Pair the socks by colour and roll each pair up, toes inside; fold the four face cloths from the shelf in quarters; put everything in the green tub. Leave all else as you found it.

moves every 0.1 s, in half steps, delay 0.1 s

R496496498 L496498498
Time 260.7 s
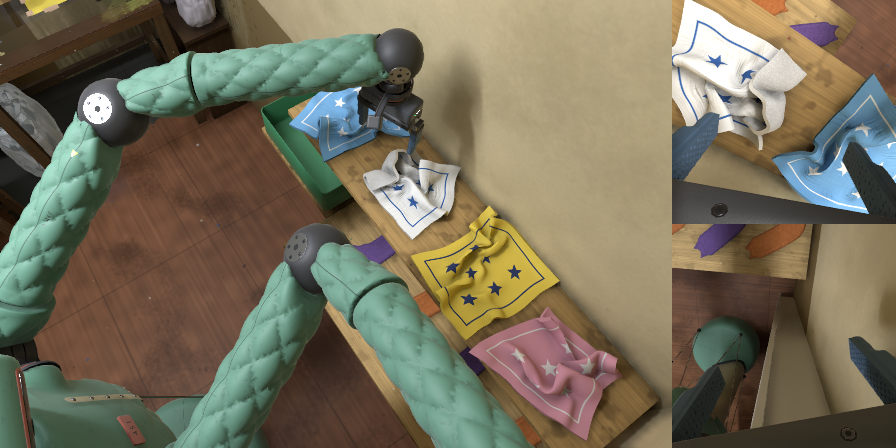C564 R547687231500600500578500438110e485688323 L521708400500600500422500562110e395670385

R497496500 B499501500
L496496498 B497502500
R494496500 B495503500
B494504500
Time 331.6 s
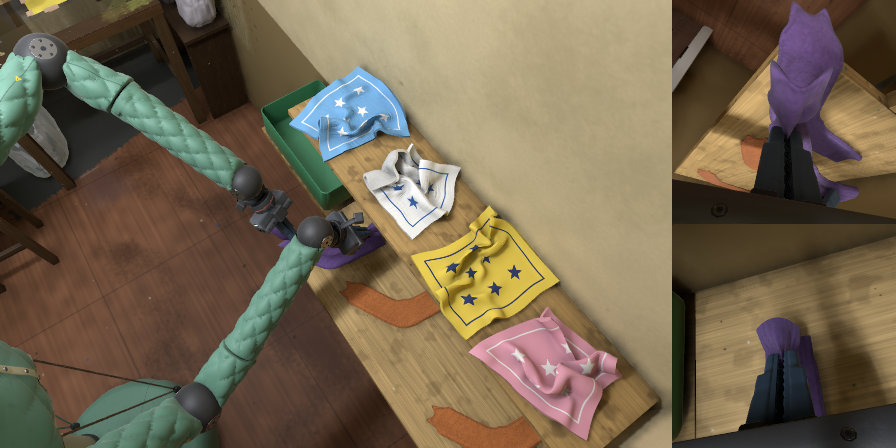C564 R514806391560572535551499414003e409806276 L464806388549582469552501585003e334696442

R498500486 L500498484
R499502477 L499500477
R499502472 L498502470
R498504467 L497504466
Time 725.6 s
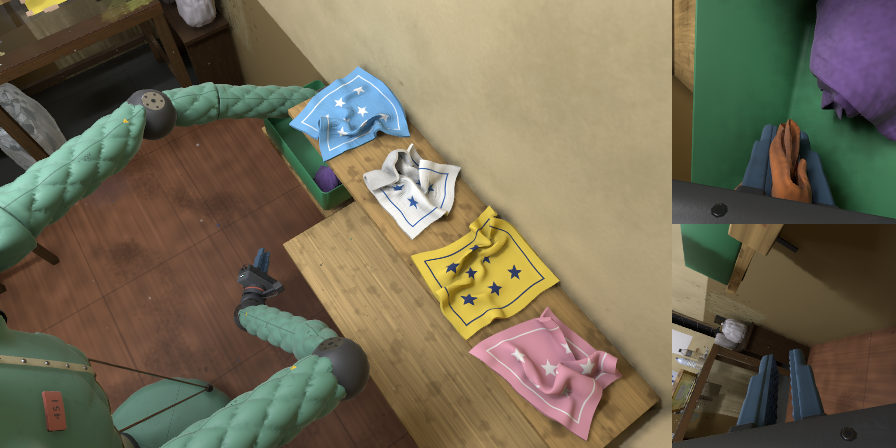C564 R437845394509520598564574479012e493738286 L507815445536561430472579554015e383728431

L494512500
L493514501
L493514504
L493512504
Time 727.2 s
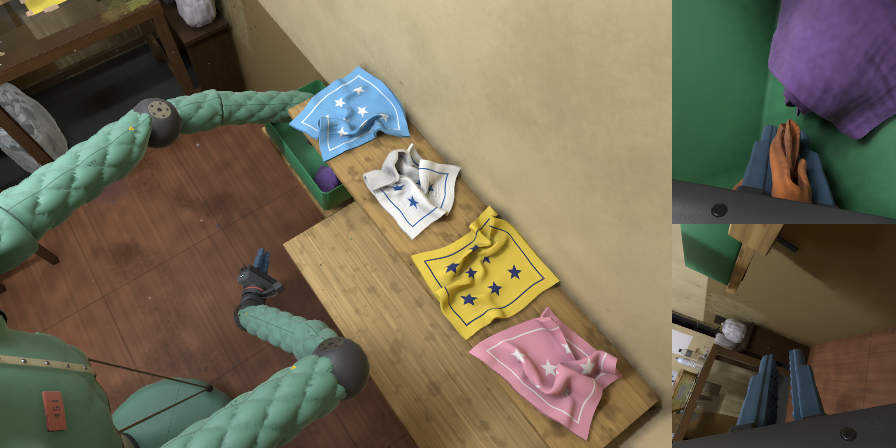C564 R437845394509520598564574479012e493738286 L506821448536561430472579554015e384733428

L498492494500500500515
L500490494
L501488492500500500522
L502486490
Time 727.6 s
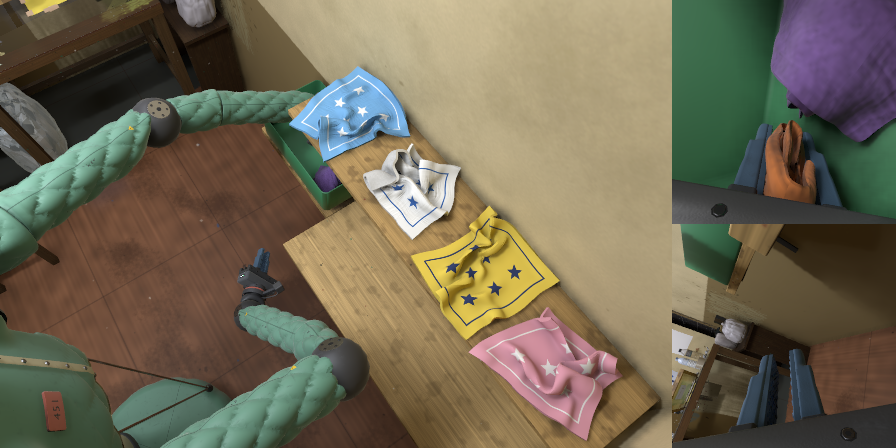C564 R437845394509520598564574479012e493738286 L506821447537561430472579554029e384732429

L501492489501500502512
L504488486
L502492487500500500511
L502486487
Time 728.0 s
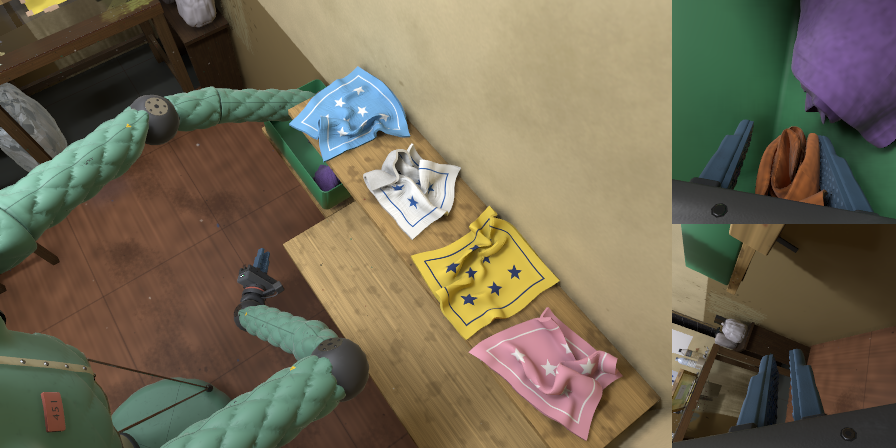C564 R437845394509520598564574479012e493738286 L506818446536562430471579555054e383731429

L502492487
L500490487
L493490492
L486492499
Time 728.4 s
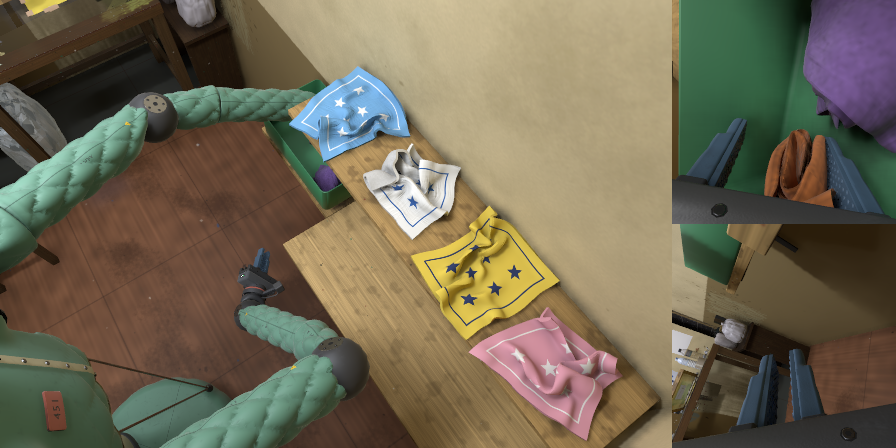C564 R437845394509520598564574479012e493738286 L507817444537561430472579554065e382729431

L483492502
L481494506
L481494509
L479492510
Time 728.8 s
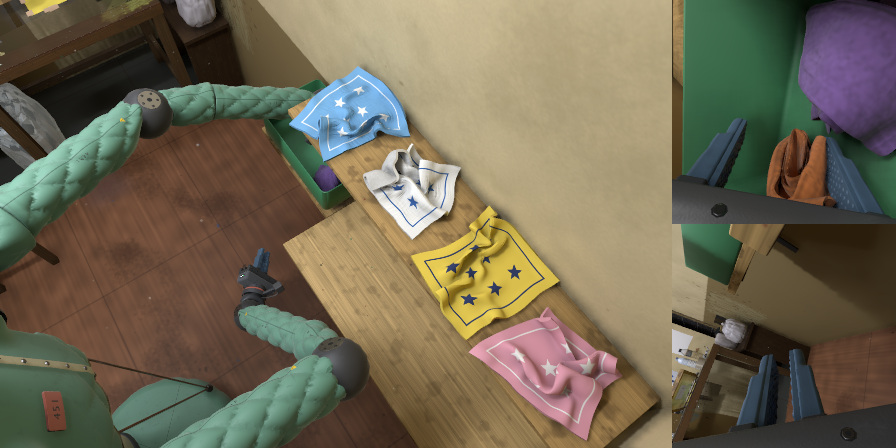C564 R437845394509520598564574479012e493738286 L504816445537561430472579554065e379728432

L481490514
L479486518
L479484521
L477478525
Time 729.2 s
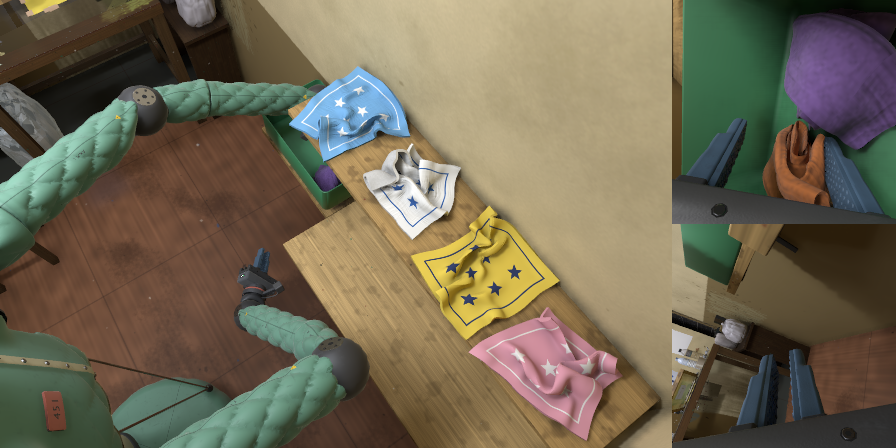C564 R437845394509520598564574479012e493738286 L500815449537561430472579554065e376728434

L477472525
L475466527e515496495
L474460528
L473454526
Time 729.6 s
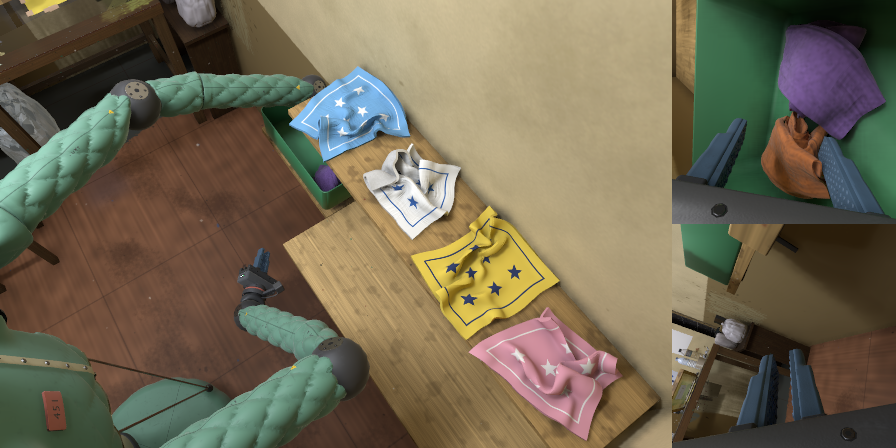C564 R437845394509520598564574479012e493738286 L496810455537561430472579554065e372724436

L470450526
L470450526
L470450523
L473450521
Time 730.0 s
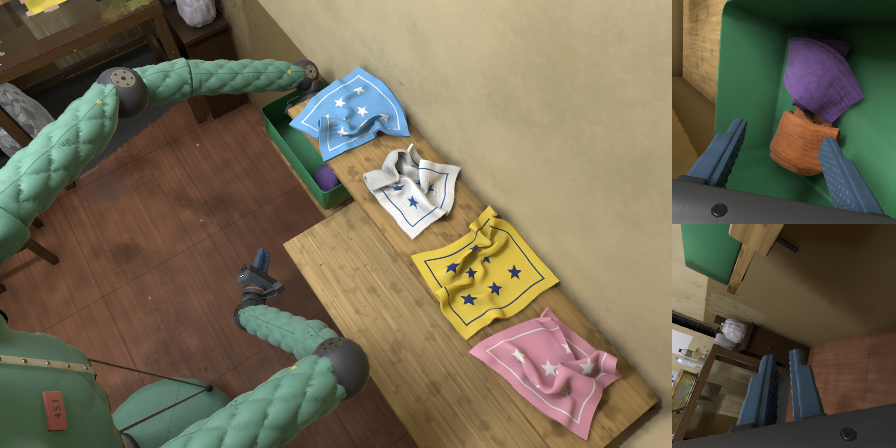C564 R437845394509520598564574479012e494738286 L490801461537561430472579554065e367718440

L475456517
L479466513
L484474506
L490484501
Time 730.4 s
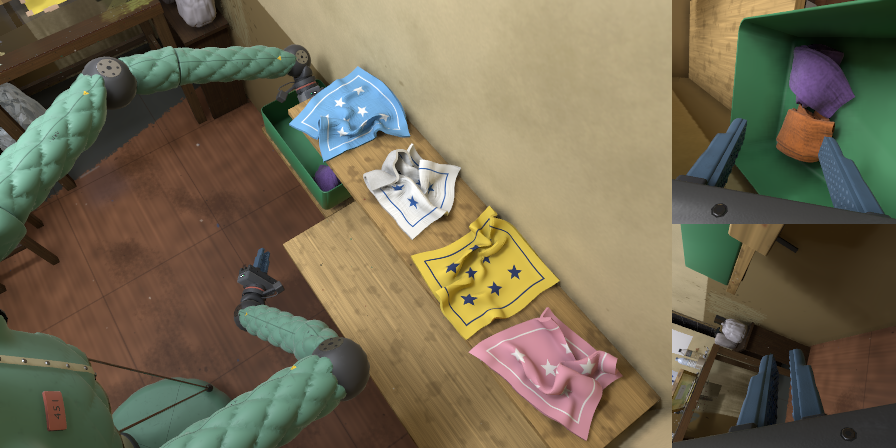C564 R437845394509520598564574479012e494738286 L485792466537561430472579554065e360713443

hold
hold
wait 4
L500496497
L502496496 B499502500
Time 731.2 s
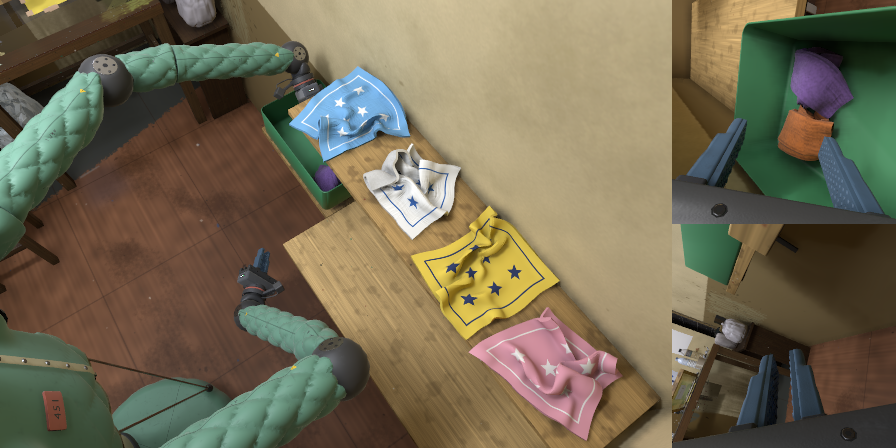C564 R437845394509520598564574479012e494738286 L484791466537561430472579554065e360713443

L503496492 B499503500
L503496492 B499504500
L508496491 B498505500
L511496488 B497506500
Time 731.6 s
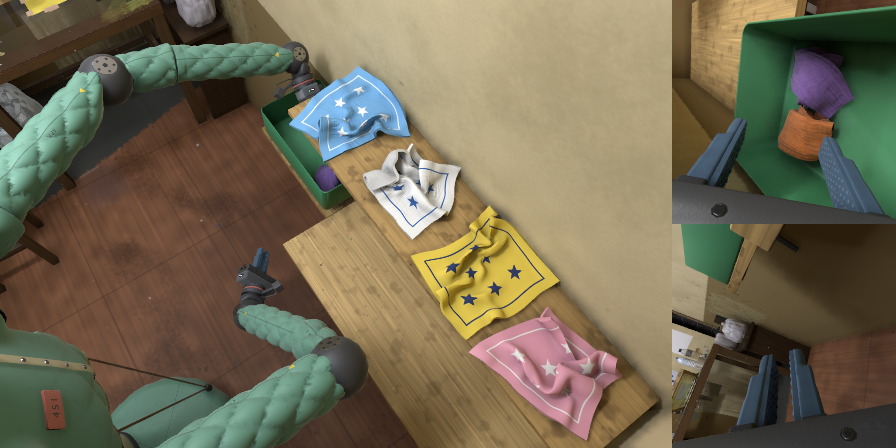C564 R436845394509520598564574479012e493738287 L484791466537561430472579554065e359713444

L511496485 B497507500
L512494487 B497509500
L514496485 B497510500
L517496486 B496511500
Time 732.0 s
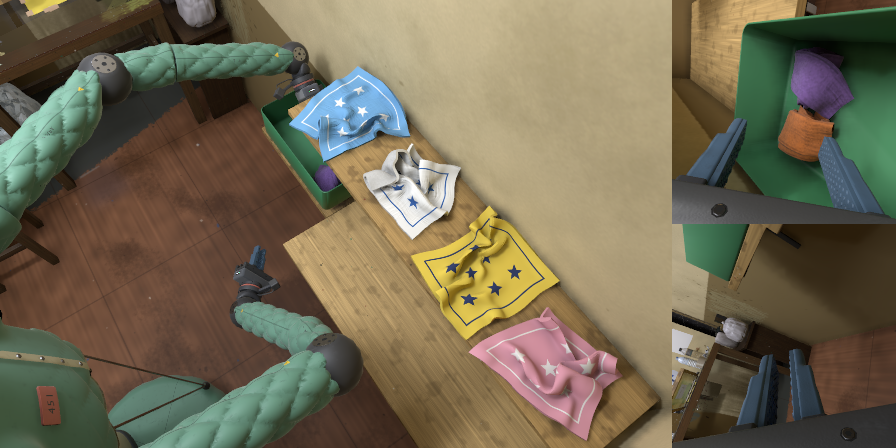C564 R434845396509520598564574479012e490738289 L484791466537561430472579554065e359713445

L518496481 B496511500
L520494480 B496512500
L521494479 B495513500
L523496480 B495514500
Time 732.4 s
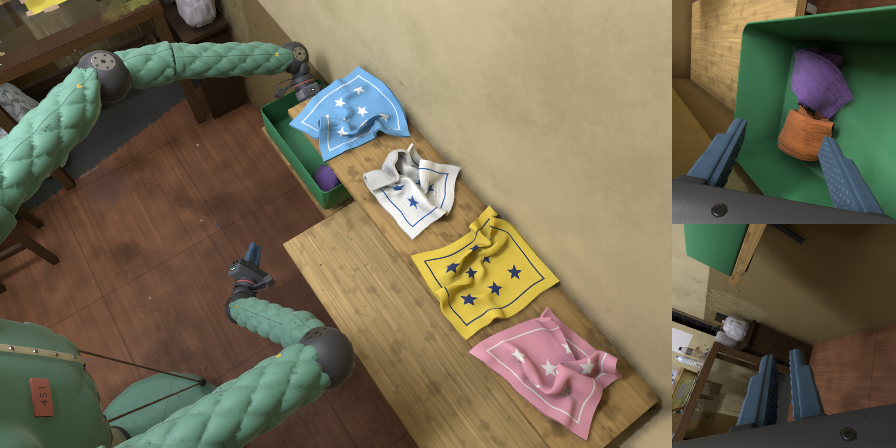C564 R429845400509520598564574479012e485738293 L484791466537561430472579554065e357713447

L521496479 B495514500
L524496479 B495515500
L526496475 B494516500
L524496476 B494516500
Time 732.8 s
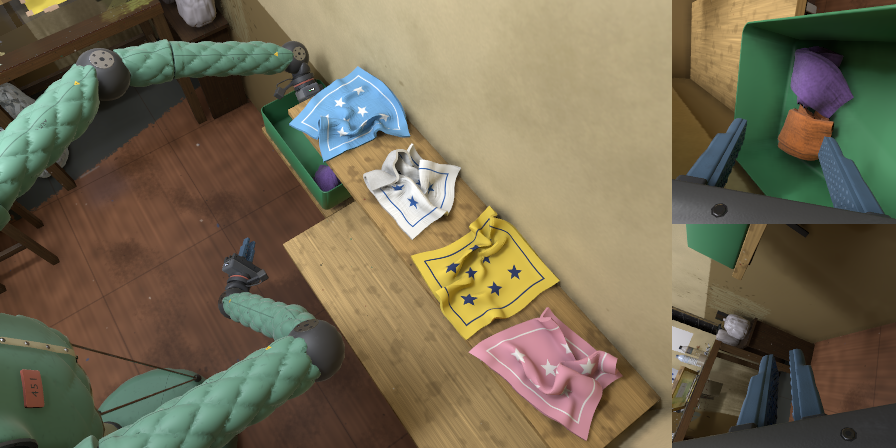C564 R425845403509520598564574479012e481738296 L484791466537561430472579554065e356714449

L524496476 B494516500
L527496476 B494516500
L529496475 B494517500
L526496478 B494516500
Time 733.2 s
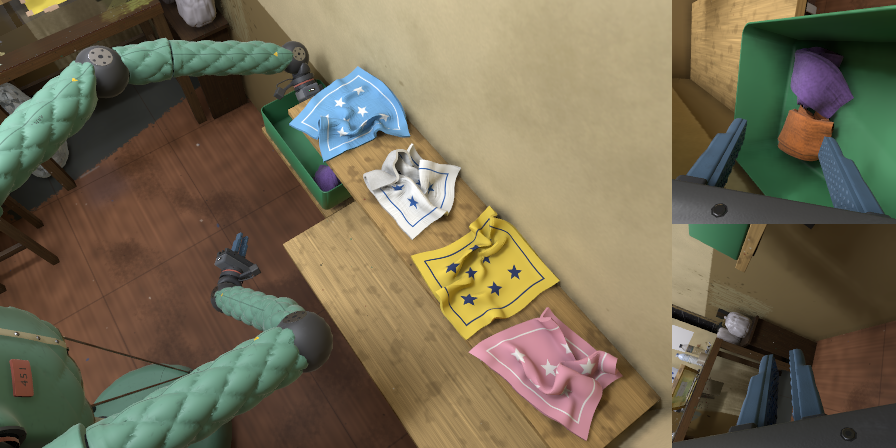C564 R419845407510520598564574479012e475738300 L484791466536561430472579554065e355714452

L526496478 B494516500
L526496475 B494516500
L524494476 B494516500
L524496476 B494516500
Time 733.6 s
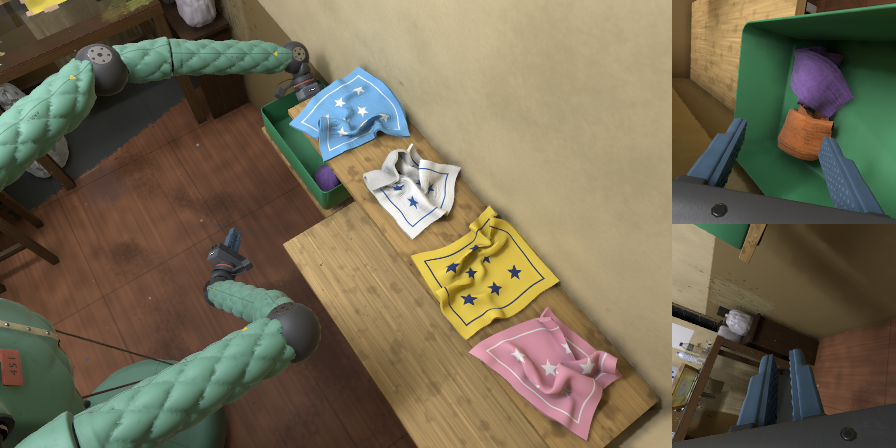C564 R413845412510520598564574479012e469738304 L484791466537561430472579554065e354715454

L524496476 B494516500
L524496479 B495515500
L521496482 B495514500
L523496478 B495514500
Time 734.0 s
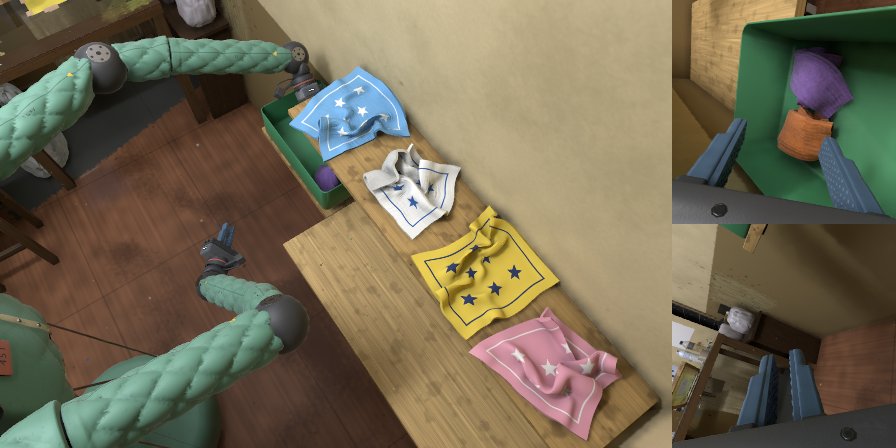C564 R406845417510520598564574479012e462738309 L484791467537561430472579554065e352716456

L521496479 B495513500
L518494481 B495512500
L517494483 B496512500
L515494484 B496511500
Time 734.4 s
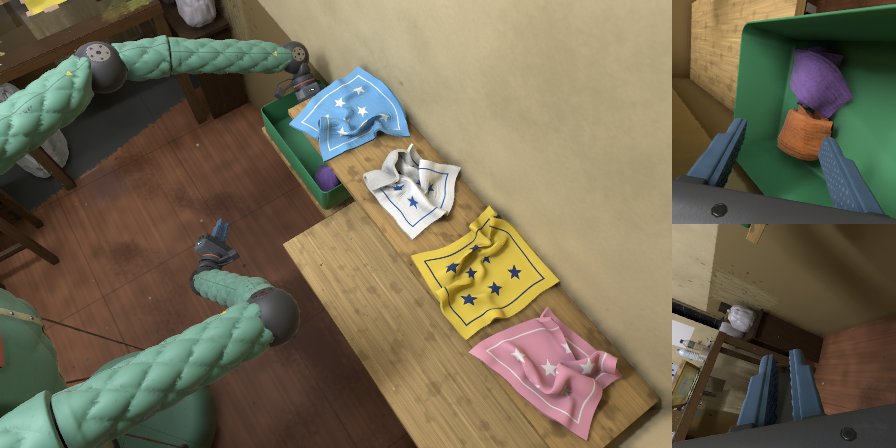C564 R402845419510520598564574479012e459738312 L484792466536561430472579554065e352716457

L517496486 B496510500
L514498485 B497509500
L511494485 B498508500
L509496487 B498507500
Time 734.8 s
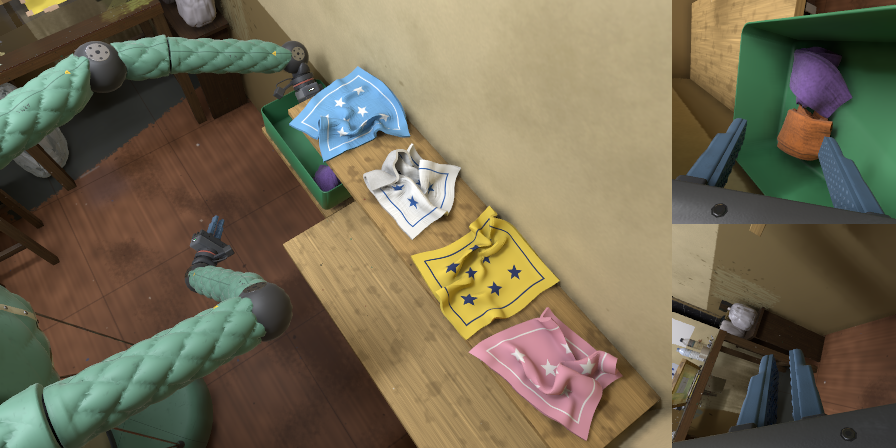C564 R399845422510520598564574479012e455738315 L484791467536561430472579554065e351717458

L508496491 B498505500
L505494490 B498504500
L503494492 B498503500
hold
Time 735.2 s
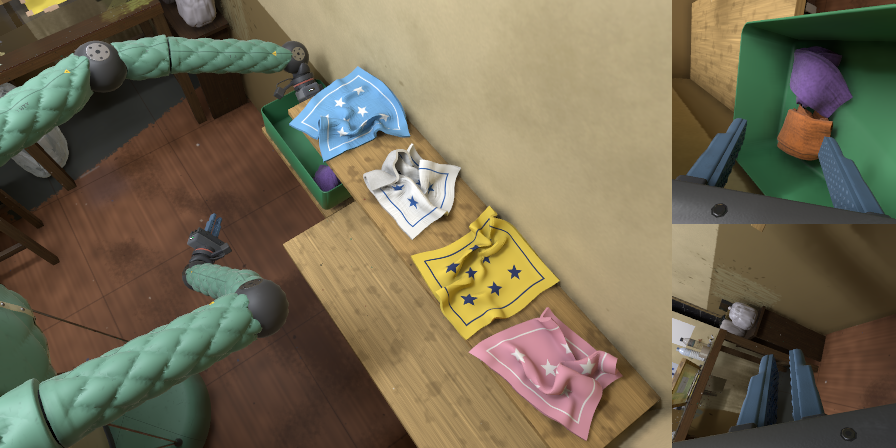C564 R397845424509520598564574479012e453738316 L484791466536561430472579554065e351717458

B500501500
hold
hold
hold
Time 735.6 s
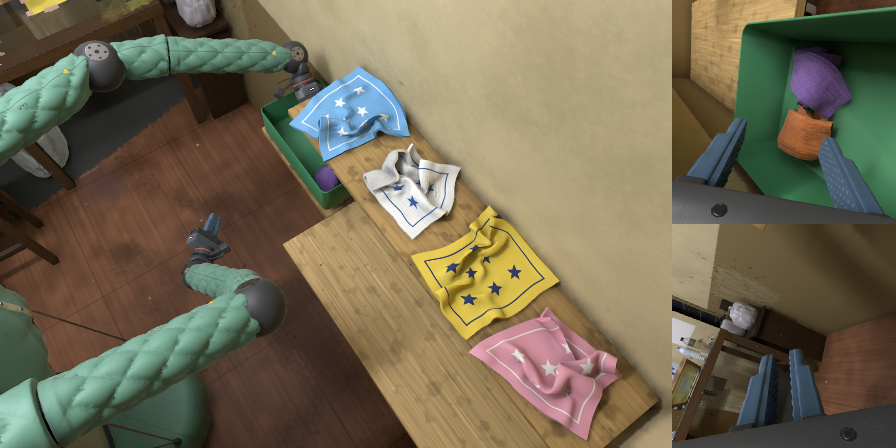C564 R396845424510520598564574479012e453738317 L484791467537561430472579554065e351717458

hold
R500492497500500503500 L490490501500500497500
R503488497501502507500 L482484507500500494500
R505482496502504511500 L472474516504502489500
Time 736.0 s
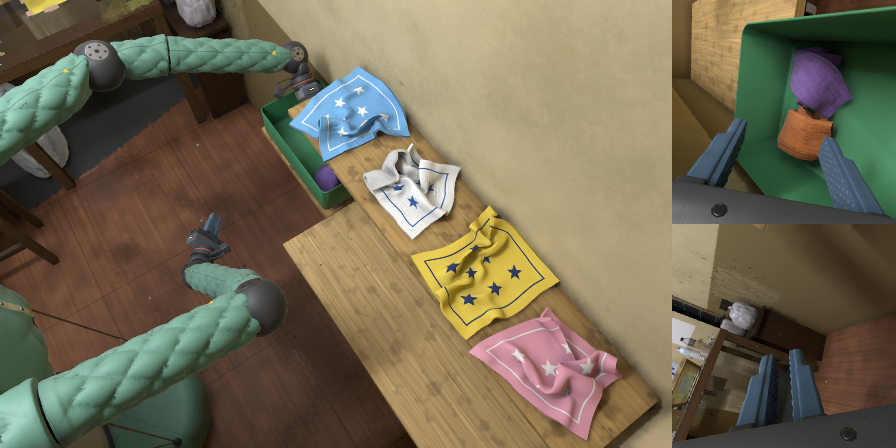C564 R396845424509520598564574479012e453738316 L483791467537561430472579554065e350717459

R506474495503506519500 L464468520505502485500
R510466494502508524500 L457462527508502482500
R515460493504510529500 L450458525509502479497
R516454491505510533500 L448454519512502477500
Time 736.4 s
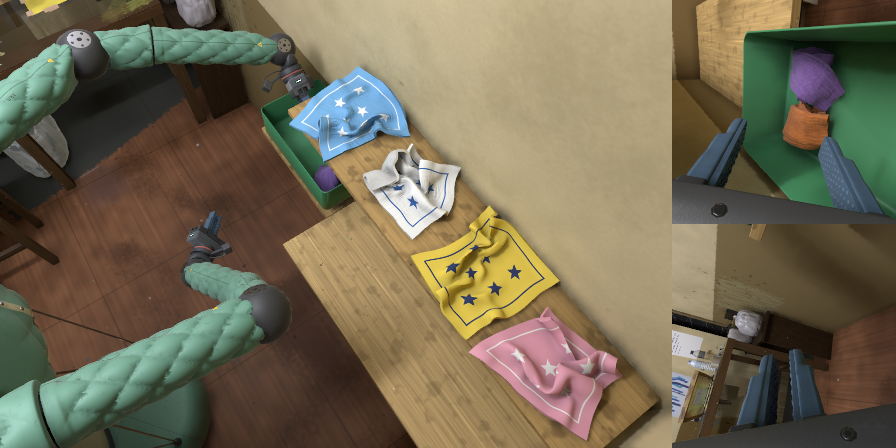C564 R398840424511520597553582477012e456737312 L476786472542559432481580557065e338713466

R519450491506512537500 L446456515512502477500
R519446491506514540500 L453460506512504477500
R521444490508514543500e523498456 L457468500512504477500
R522442489509514545500e522500455 L464474492512504477500
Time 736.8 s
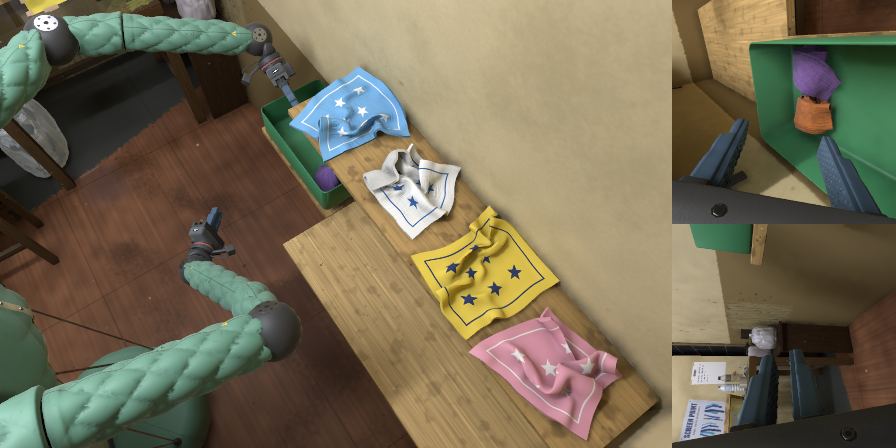C564 R402829422515521597523594476012e463736300 L465777475552557436497576565062e316709475

R523440490508516546500e522506446 L468478488512504477500
R525438489508516549500e521510442 L471478485515502474500
R525438489511516549500e518510445 L471476485517502474500
R524440488511516546500 L468478485519502473500
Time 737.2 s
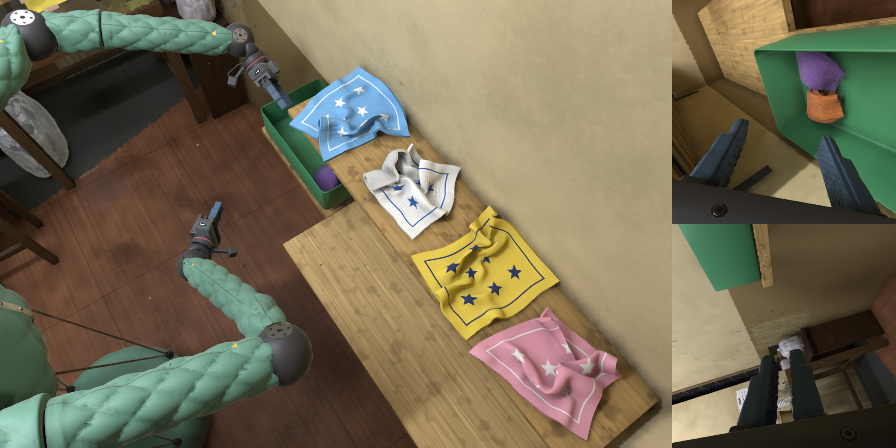C564 R407819421519521596491598481012e467736291 L459773474560553440510570571062e306710477

R524442488509516545500 L470478484519502473497
R526442488511516543500 L470478484521502472500
R525444489511516543500 L473474481523502472500
R526448488513516542500 L475474480526500472500
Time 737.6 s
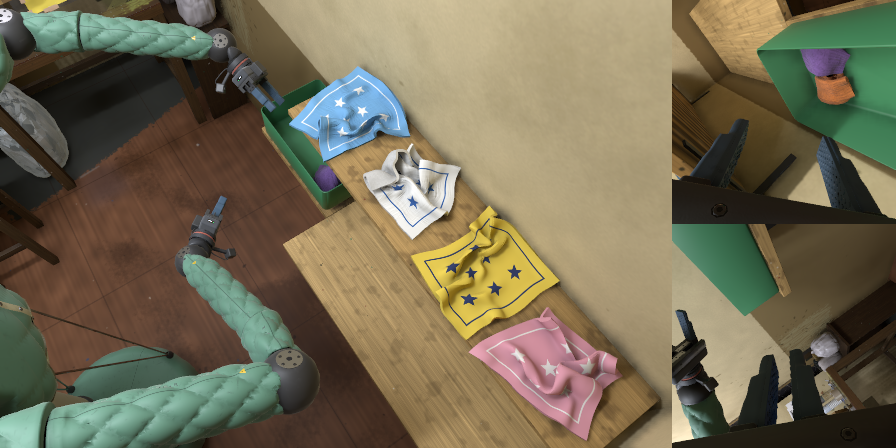C564 R412807418523521595457590490012e470737279 L453769471569549446524555580059e292711479

R528448486513514542500 L476474478528498471500
R529448485513514542500 L477470480528498471500
R531446484511516543500 L479468479530500471500
R534446481512518545500 L483466477532500473500
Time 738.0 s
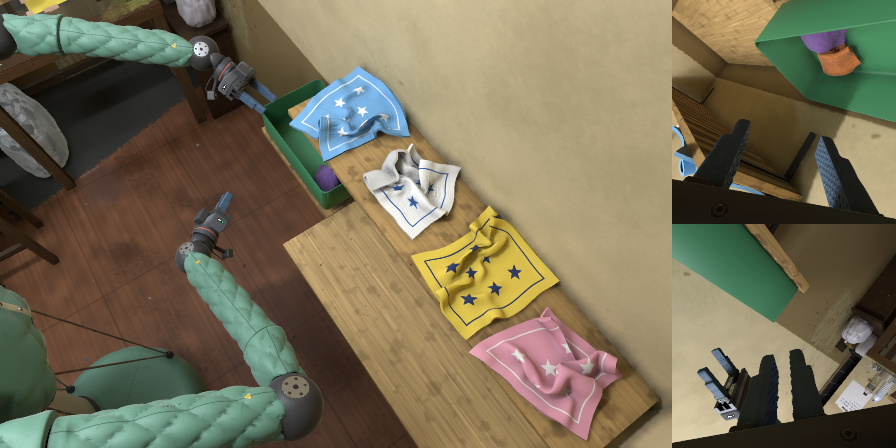C564 R419795416527521594428570505012e472741266 L447763467580542457533529590059e278712479

R534446481514518544500 L488466476532498473500
R536446480514518544500 L490462477532496473500
R538446480515518545500 L493462477533496474497
R540444479515518545500e501508462 L498462476533496477500
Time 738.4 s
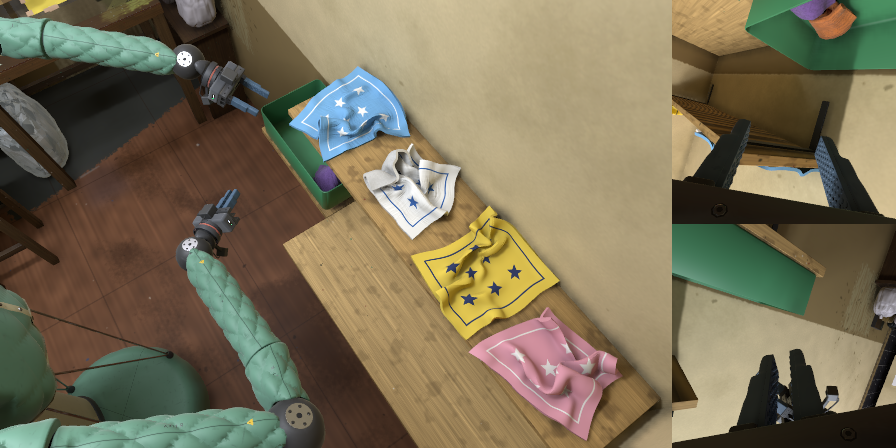C564 R425786413532523592413546519012e473743258 L445757463587535466534504594059e272713479

R540446479515520545500e501506467 L505462475534496478500
R538446480515520545500 L510458475536496480500
R538450480515518542500 L515456471536496480500
R532458483513514534500 L515460471528496484500
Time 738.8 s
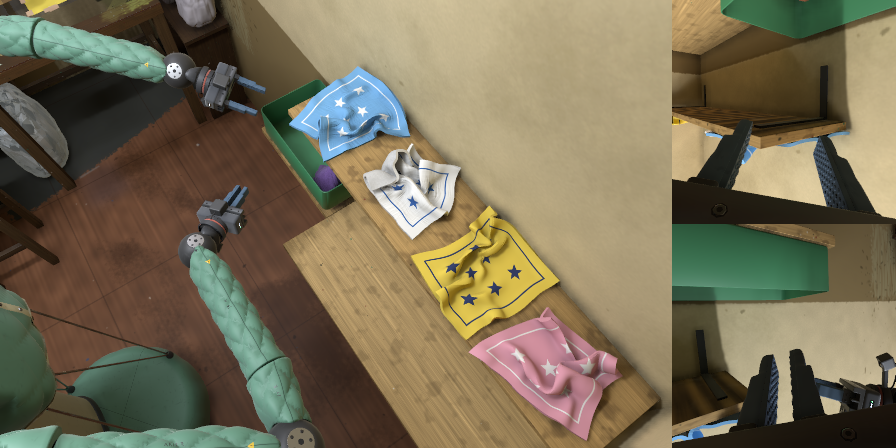C564 R435773408537525589407508537012e473745247 L446749458594526478529472591056e271704480

R525466486512512526500 L513466475524496488500
R519470489511512522500 L511470480521494490500
R519470489510512523500 L510470478521494490500e541448499
R525464486512514529500 L515464474528492489500e547450496
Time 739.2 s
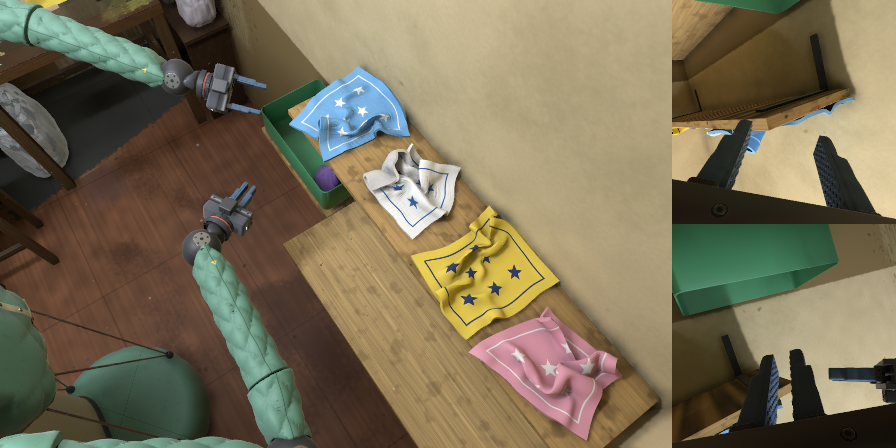C564 R440767406540525588411488544012e472746244 L448743455597521485523455586056e276692480

R532460485516516534505 L518458469532490488500e557438493
R537456481517518538500 L520456465536488490500e562422489
R540450482518520540506 L520456465539486493497e565432486
R541448483521522543500 L515462463540484497500e562450486
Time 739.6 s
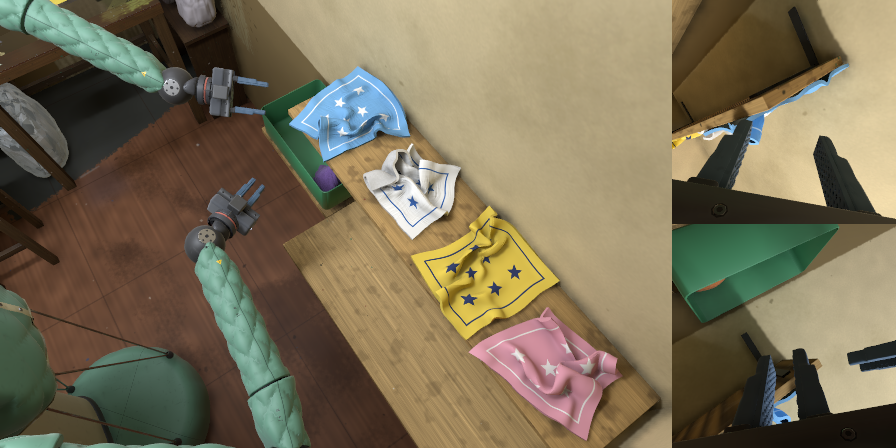C564 R447758403544527586425459552022e471749239 L453735448599514497512433573056e287673478

R544450483522524544505 L511468464538484501500e553464488
R547446484524524546500 L508472467539484506500e555468487
R547446484526524546505 L505478466538484510500e551470488
R548446482526526546500 L502484466537486513500e552476487
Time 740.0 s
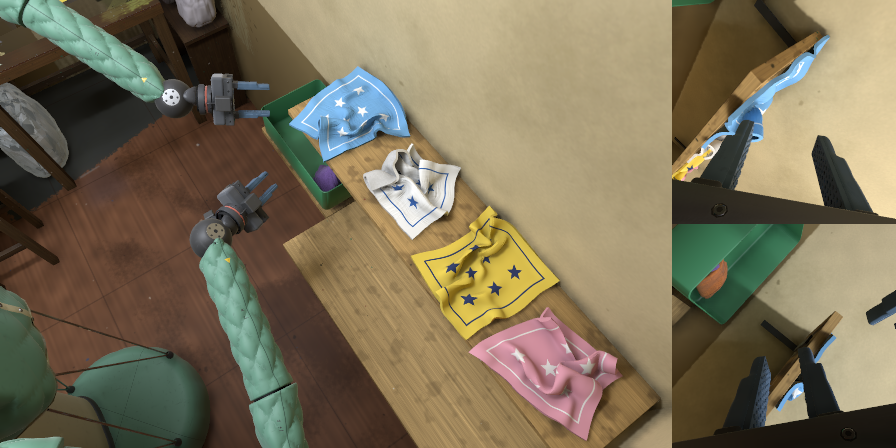C564 R456750400549528583448434553027e470752237 L455729443598514511506417556053e293666476

R547450481526526546505 L500490466534488515500e548480488
R544450483525524542500 L497494466531490518500e546480486
R542454485526522539504 L494496468530492519500e544480486
R538456486524522534500 L494498471528492521500e542482487
